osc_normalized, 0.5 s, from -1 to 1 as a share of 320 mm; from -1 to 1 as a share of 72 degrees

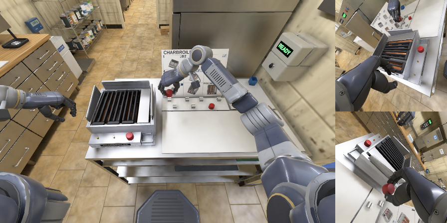R 581 -7 201, 22 1 -97, -6 100 0, 28, tips 15 25 124, 24 68 125, 7 68 125, -10 42 56, -22 41 51. L 404 401 238, 0 -1 -100, -76 65 -1, 25, tips 15 -27 125, 24 -66 126, 7 -67 125, -10 -40 66, -21 -39 60. Base. Head 0 52. Camera 109 2 647, 61 0 -79, 0 -100 0

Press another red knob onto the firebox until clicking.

[-0.292, 0.324, 0.015, -0.001, 0.000, 0.195, 0.72, 0.000, 0.000, 0.000, 0.000, 0.000, 0.000, 0.000, 0.000, 0.000, 0.000, 0.000, 0.000, 0.000, 0.000, 0.000, 0.000, 0.000, 0.000, 0.000, 0.000, 0.000, 0.48, 0.000, 0.000, 0.000, 0.000, 0.000, 0.000, 0.000, 0.000, 0.000, 0.000, 0.000, 0.000, 0.000, 0.000, 0.000, 0.000, 0.000, 0.000, 0.000, 0.000]
